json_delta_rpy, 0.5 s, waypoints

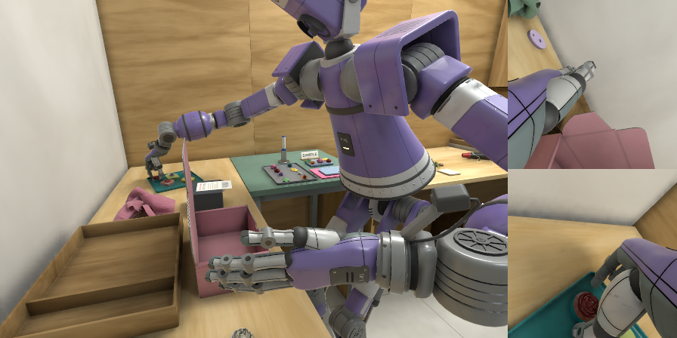R 543 -601 27, -1 0 -100, 51 -86 -1, 34, tips 15 13 124, 15 81 125, 6 44 75, -10 40 66. L 442 289 218, 14 -97 18, -95 -7 32, 30, tips 55 -104 75, 27 -143 97, 4 -154 102, -18 -145 97. Base. Camera 592 578 387, -38 -87 -30, -91 41 -4

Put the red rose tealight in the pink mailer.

{"right": {"position": {"x": -0.2, "y": -0.8, "z": -11.1}, "rotation": {"roll": -0.1, "pitch": -0.1, "yaw": 0.0}, "grip": 0.34, "thumb": {"thumb_x": 0.0, "thumb_y": 2.9, "thumb_z": 0.0}, "index": {"index_x": 0.0, "index_y": -3.0, "index_z": 0.0}, "middle": {"middle_x": 0.0, "middle_y": 0.7, "middle_z": -0.5}, "ring": {"ring_x": 0.0, "ring_y": 0.0, "ring_z": 0.2}}, "left": {"position": {"x": 0.1, "y": 0.1, "z": -0.1}, "grip": 0.32, "index": {"index_x": 0.2, "index_y": -0.5, "index_z": -0.6}, "middle": {"middle_x": 0.4, "middle_y": 0.2, "middle_z": 0.2}, "ring": {"ring_x": 0.1, "ring_y": 0.1, "ring_z": 0.4}}}
